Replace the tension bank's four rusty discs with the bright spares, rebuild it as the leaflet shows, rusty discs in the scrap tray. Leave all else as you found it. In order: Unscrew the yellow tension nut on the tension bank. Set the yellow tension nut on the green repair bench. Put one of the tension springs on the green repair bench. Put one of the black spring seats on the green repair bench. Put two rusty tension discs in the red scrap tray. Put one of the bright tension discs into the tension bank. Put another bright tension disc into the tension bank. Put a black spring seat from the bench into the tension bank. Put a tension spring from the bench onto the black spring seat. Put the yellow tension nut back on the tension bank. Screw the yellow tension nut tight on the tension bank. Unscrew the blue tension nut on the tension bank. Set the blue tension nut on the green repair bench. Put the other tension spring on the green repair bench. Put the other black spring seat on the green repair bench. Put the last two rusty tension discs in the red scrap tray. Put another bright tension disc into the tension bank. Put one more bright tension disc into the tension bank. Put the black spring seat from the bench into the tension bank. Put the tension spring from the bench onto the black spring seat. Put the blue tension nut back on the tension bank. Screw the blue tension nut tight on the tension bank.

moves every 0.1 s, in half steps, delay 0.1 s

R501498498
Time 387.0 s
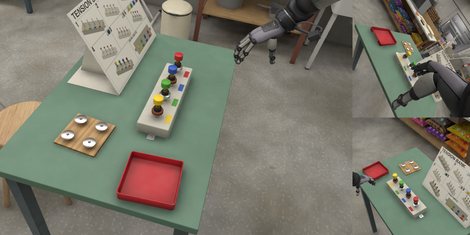C545 R566622433500600500400500492081t513490603i518589604m503590605r489590602e598536378

hold
Ri501500500r500491501
Rm501500500r500464495
Ri502500500m502500500r502446473
Rr502456456
Rr502479460
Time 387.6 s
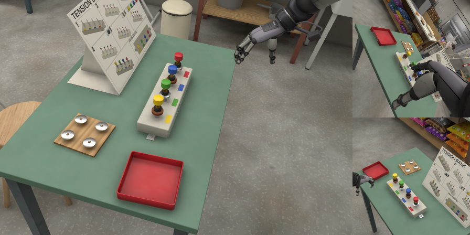C545 R566622433500600500400500492081t513490603i519589604m505590605r490544588e598536378

hold
hold
Rr500500497
B503501500
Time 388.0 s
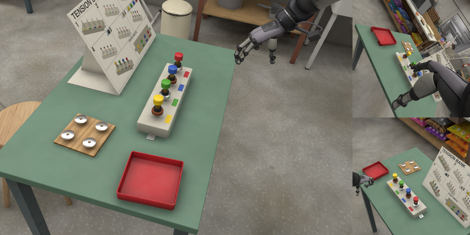C545 R566622433500600500400500492081t513489603i520589604m505590605r491533557e598536378

B513503500
B525506501
B538509501
B548512502
